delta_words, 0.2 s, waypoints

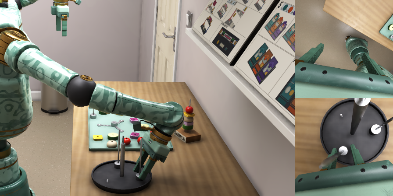R 17 737 1345, -43 89 -16, -39 -2 92, 37. L -373 468 2163, 0 100 0, 38 0 -93, 110. Base. Camera 771, 2 34 94, 100 -5 0

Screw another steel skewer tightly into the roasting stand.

R down 10 tipaway 0 L right 0 B500500500
